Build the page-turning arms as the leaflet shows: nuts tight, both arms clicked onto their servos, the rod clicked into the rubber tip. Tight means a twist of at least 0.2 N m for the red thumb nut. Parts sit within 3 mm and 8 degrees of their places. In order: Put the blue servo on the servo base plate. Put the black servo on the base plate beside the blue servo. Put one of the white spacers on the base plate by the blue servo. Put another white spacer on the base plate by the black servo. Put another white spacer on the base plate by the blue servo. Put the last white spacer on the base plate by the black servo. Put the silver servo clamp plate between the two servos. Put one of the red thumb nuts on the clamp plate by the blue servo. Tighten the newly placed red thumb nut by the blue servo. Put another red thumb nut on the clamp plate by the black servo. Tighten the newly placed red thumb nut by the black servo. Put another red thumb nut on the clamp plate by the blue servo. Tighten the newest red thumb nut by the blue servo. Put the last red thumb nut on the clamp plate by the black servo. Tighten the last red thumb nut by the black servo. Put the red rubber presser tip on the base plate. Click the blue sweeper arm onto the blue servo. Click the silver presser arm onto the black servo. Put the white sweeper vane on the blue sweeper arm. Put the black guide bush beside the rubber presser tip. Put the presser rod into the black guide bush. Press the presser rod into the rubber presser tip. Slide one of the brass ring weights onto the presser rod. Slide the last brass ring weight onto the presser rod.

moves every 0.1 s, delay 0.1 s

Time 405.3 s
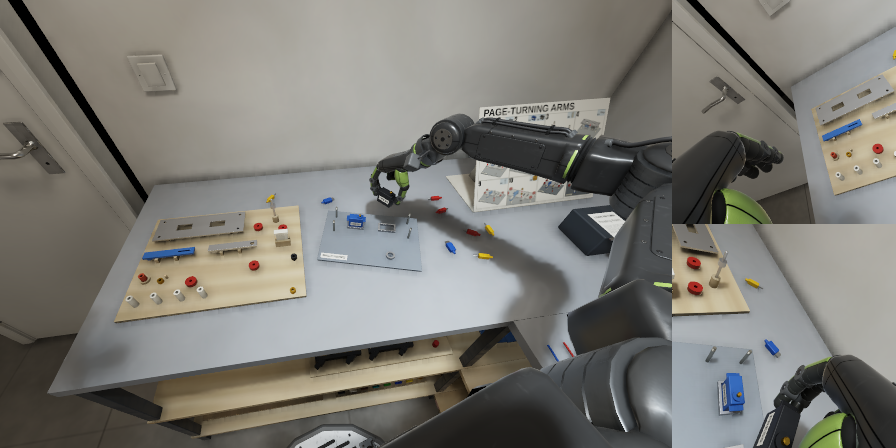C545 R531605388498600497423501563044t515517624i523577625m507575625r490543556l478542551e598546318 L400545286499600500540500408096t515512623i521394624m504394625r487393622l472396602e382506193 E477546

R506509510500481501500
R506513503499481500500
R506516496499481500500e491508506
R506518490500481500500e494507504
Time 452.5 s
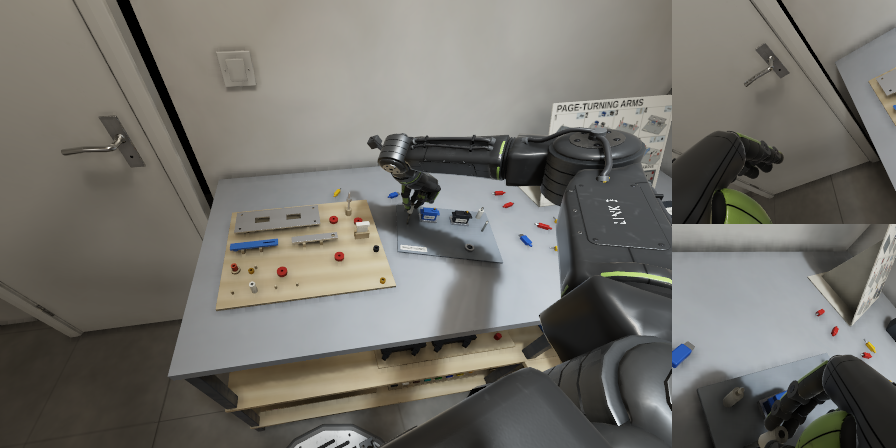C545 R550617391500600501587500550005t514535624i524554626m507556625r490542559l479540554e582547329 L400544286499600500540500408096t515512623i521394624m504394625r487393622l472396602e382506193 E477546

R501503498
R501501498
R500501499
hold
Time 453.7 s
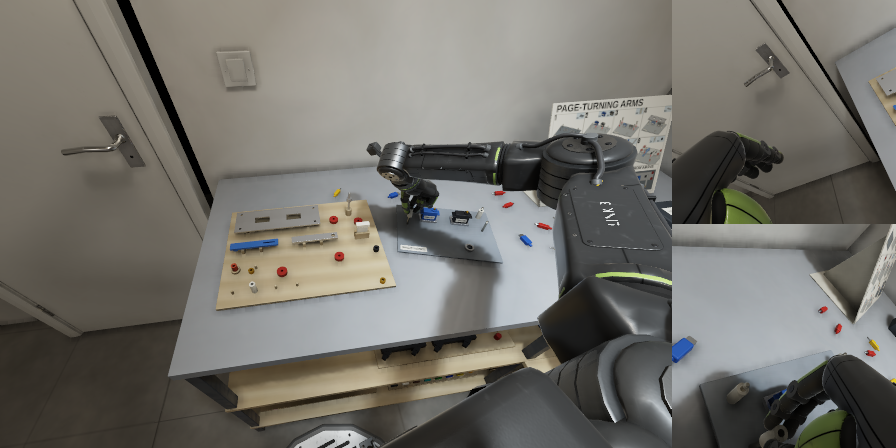C545 R550622391500600502587499550004t515536624i524555626m506556625r490542559l479540554e582548329 L400544286499600500540500408096t515512623i521394624m504394625r487393622l472396602e382506193 E477546

R501517499i498491497m500493498r500501498
R501511499499500501500t501513496r500501498l500501498
R500505499
hold
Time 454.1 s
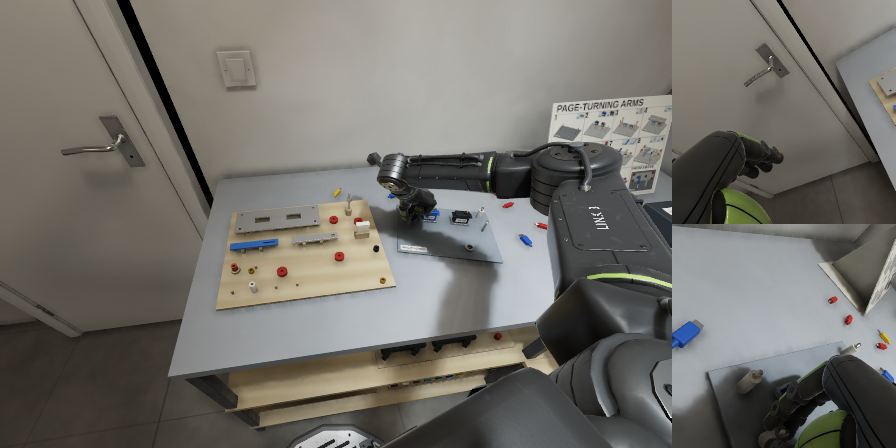C545 R550628391499600500587501550003t515536624i525554626m506555625r490543557l478542551e581552329 L400544286499600500540500408096t515512623i521394624m504394625r487393622l472396602e382506192 E477546

Rt501511497i498494498m500496498
Rt500504499i499498499m500498499
Rt500499500i500501500m500501500
Rt500497500i500503500m500503500
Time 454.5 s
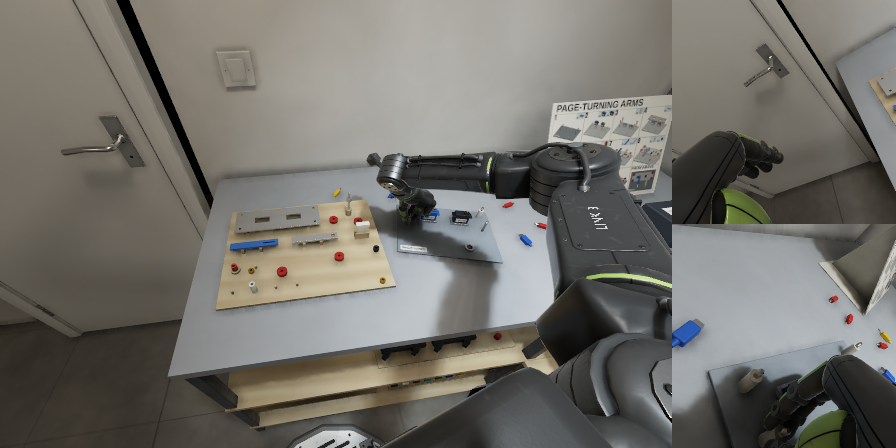C545 R550629391499600500587501550005t515535625i524555626m506556625r490543556l478542551e580552329 L400544286499600500540500408096t515512623i521394624m504394625r487393622l472396602e382506193 E477546

Rt500495500i500505500m500505500
Rt500489500i500509499m500512500r500500503l500500503
Rt500493500i499511500r500498506l501498505
Rt500497500i499508500m500506500r500499504l501497506
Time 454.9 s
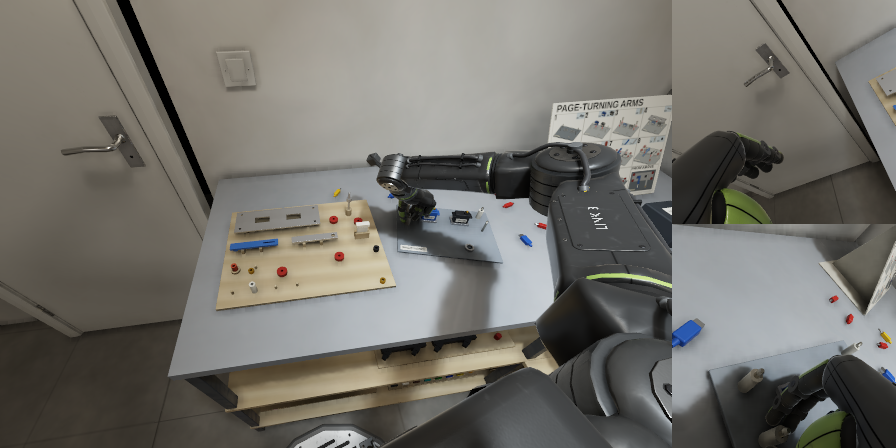C545 R550629391499600500587501550023t515526625i524564625m506565625r490543559l478542553e580552329 L400544286499600500540500408096t515512623i521394624m504394625r487393622l472396602e382506193 E477546

Ri499503500r500498505l500499503
Rr500498503l500500502
Rr500498503l500500502
Rr500500502
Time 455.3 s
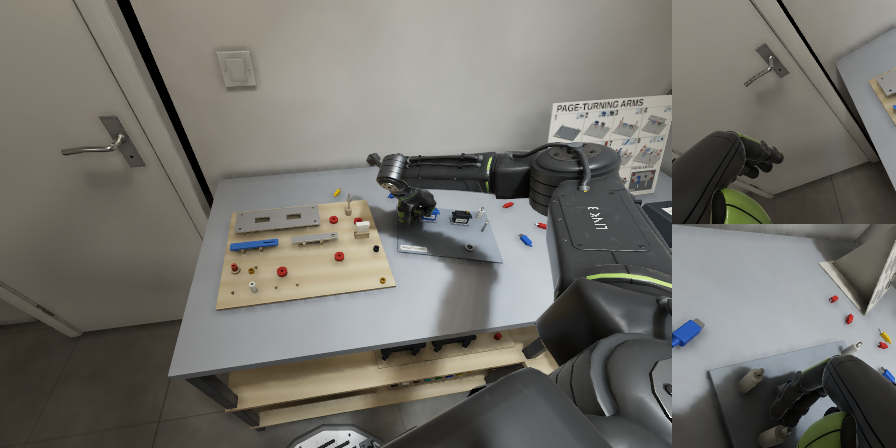C545 R550629391499600500587501550025t515527625i523567625m506567625r490540564l478540557e580552329 L400544286499600500540500408096t515512623i521394624m504394625r487393622l472396602e382506193 E477546

Rr500500502
Rl501500501
hold
R501496499
R500483499l500499501
R499470499e504486499
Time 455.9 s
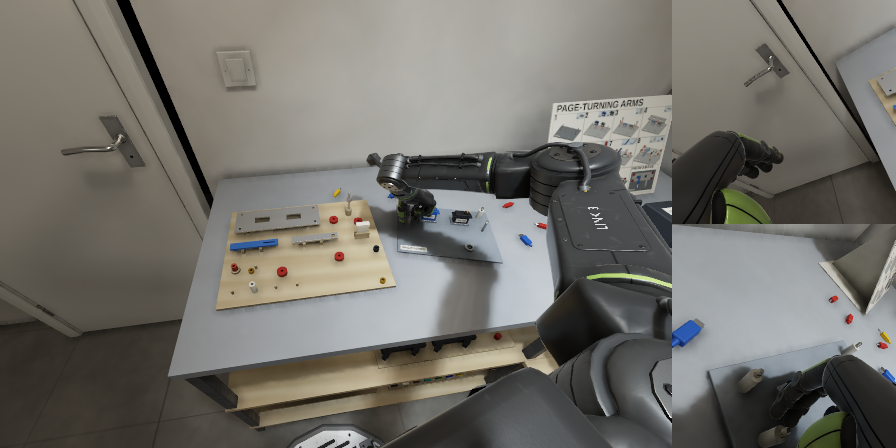C545 R550628391499600500587501550025t515527625i523567625m506567625r490540566l479540559e581552329 L400544286499600500540500408096t515512623i521394624m504394625r487393622l472396602e382506193 E477546

R494469496500499500500e503486499
R486475491500497500500e501489499
R475484486500494500500e496494502
R467491481500492500500e492497504
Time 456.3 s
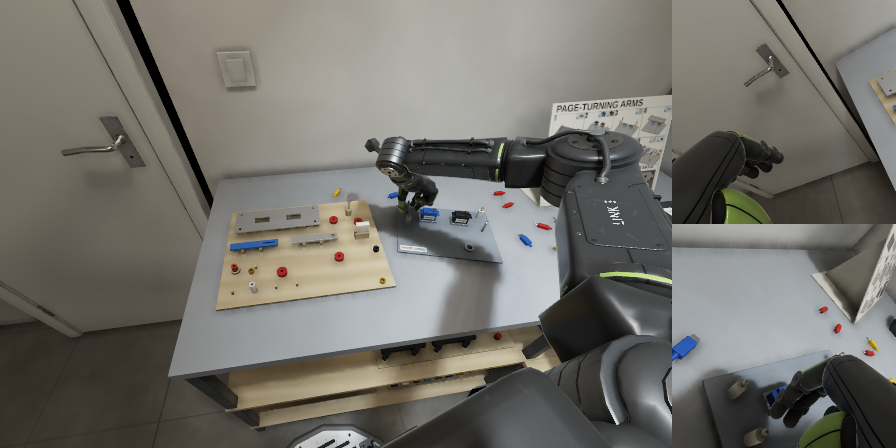C545 R547617389499600500586501552025t515527625i523567625m506567625r490540566l478539560e582547329 L400544286499600500540500408096t515512623i521394624m504394625r487393622l472396602e382506193 E477546

R464496480500491500500e489498505
R464498480500490500500e486496506
R464499479500490500500
R463499478500490500500
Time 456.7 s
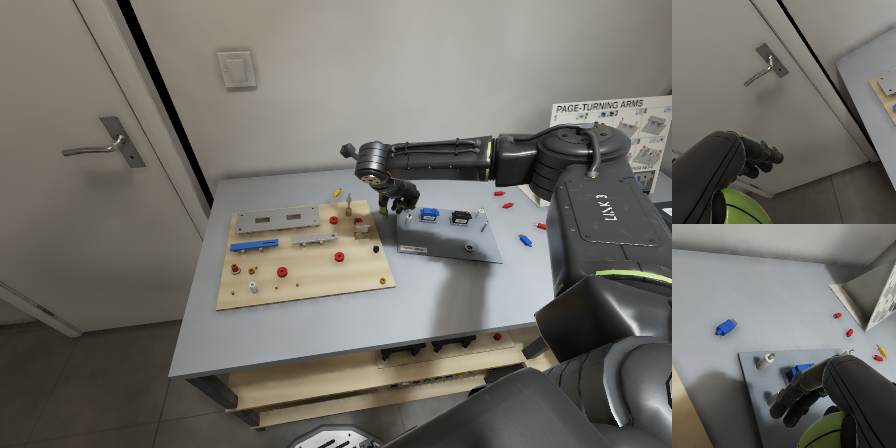C545 R532615381499600500578500563025t515527625i523567625m506567625r490540566l478539560e578545331 L400545286499600500540500408096t515512623i521394624m504394625r487393622l472396602e382506193 E477546

R461499477499490500500
R459499477499491500500
R457499475500491500500e472499508
R454500474500490500500e466498508
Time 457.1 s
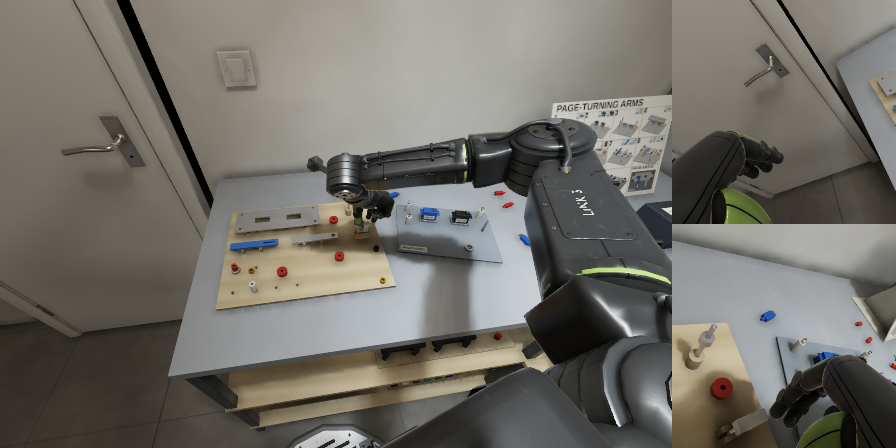C545 R515614371500600500568500574025t515527625i523567625m506567625r490540566l478539560e569546334 L400544286499600500540500408096t515512623i521394624m504394625r487393622l472396602e382506193 E477546

R454499474500490500500
R455499474500490500500
R456499474500490501500
R456499474500491501500e463501501
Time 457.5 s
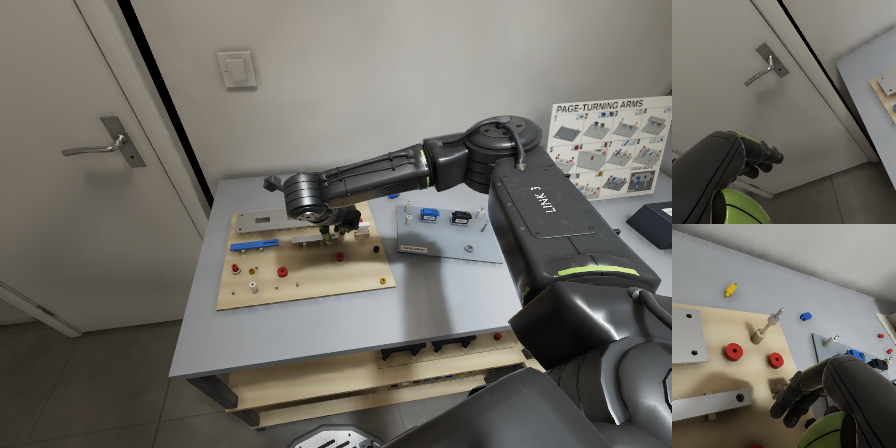C545 R495615360500600500556500583025t515527625i523567625m506567625r490540566l478539560e554546337 L400545286499600500540500408096t515512623i521394624m504394625r487393622l472396602e382506193 E477546

R458499476499491500500e462500500
R460499477500490500500e465501497
R463499479500490501500e468501496
R465499479500490501500e469502495
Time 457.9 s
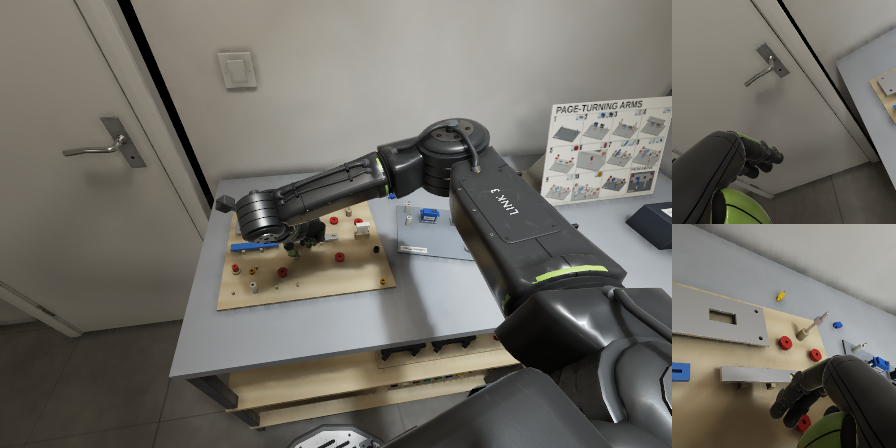C545 R476615349500600500543500590025t515527625i523567625m506567625r490540566l478539560e538547336 L400545286499600500540500408096t515512623i521394624m504394625r487393622l472396602e382506193 E477546

R465498480500490500500e469501494
R465499479500490500500e469502492
R465501480500491501500e469502491
R468505481500492501500
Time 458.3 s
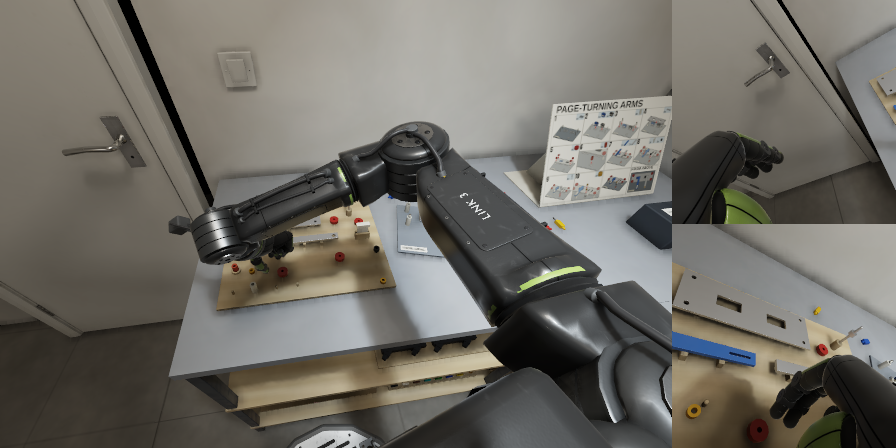C545 R460615340500600500529500596025t515527625i523567625m506567625r490540566l478539560e524548333 L400544286499600500540500408096t515512623i521394624m504394625r487393622l472396602e382506193 E477546

R480514488500495500500
R494521495500498500500
R501515499
hold
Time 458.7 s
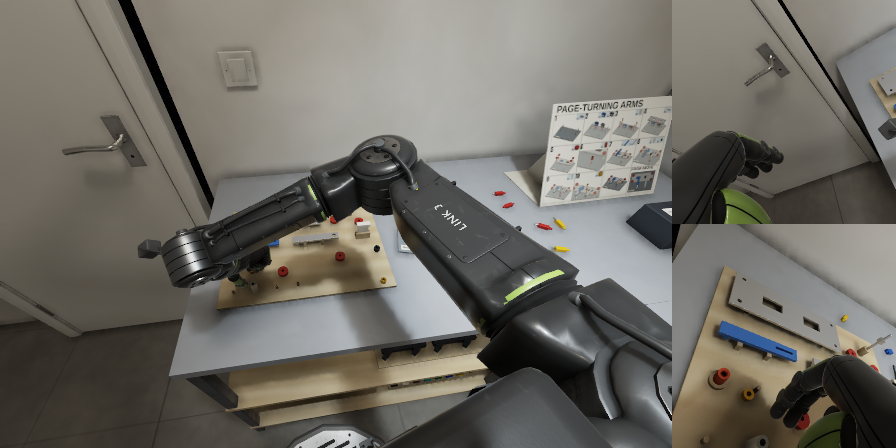C545 R450620335501600500522500598025t515527625i523567625m506567625r490540566l478539560e516551330 L400544286499600500540500408096t515512623i521394624m504394625r487393622l472396602e383506193 E477546

hold
hold
hold
hold
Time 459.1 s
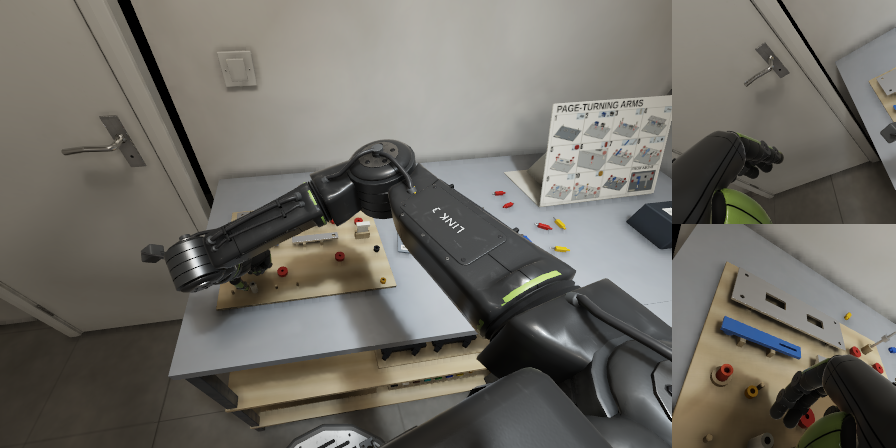C545 R450622335500600500521500598025t515527625i523567625m506567625r490540566l478539560e515552330 L400544286499600500539500408096t515512623i521394624m504394625r487393622l472396602e383506193 E477546

R502499500
hold
R502499500
hold
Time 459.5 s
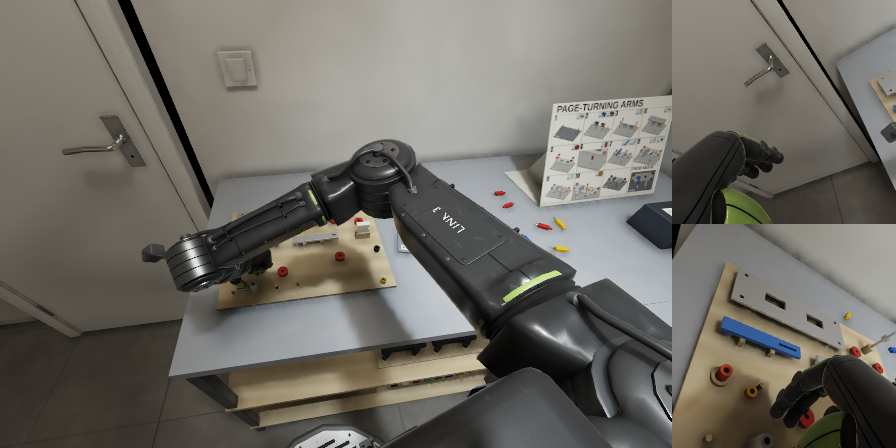C545 R451622335500600500522500598025t515527625i523567625m506567625r490540566l478539560e515552330 L400544286499600500540500408096t515512623i521394624m504394625r487393622l472396602e383506193 E477546

hold
R502507499
R502515498
R502515498
R502511499
